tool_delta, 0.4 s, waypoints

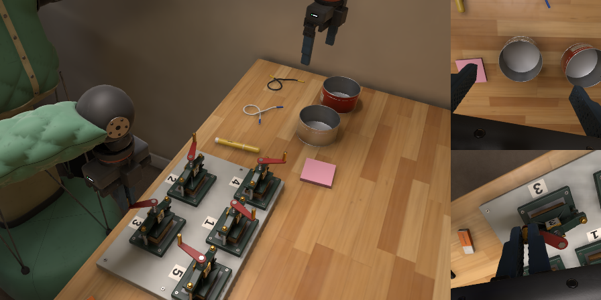R -176 604 496, 0 100 0, 62 0 78, 7. L 235 497 884, 0 100 0, 62 0 78, 110. Camera 744, 1 69 73, 100 -2 0

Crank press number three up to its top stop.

R497498499500500500493 L499500500500500500500
